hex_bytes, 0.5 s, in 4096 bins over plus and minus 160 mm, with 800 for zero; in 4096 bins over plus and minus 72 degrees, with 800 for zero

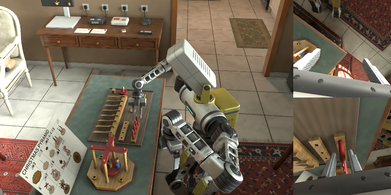R -82 1214 1415, -3 86 -50, 100 0 -6, 30. L 85 946 843, 0 100 0, 32 0 -95, 110. Base. Camera 2097, -1 60 80, 100 2 0

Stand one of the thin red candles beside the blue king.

8027FB895800800800BA2800800800800800800000800800800
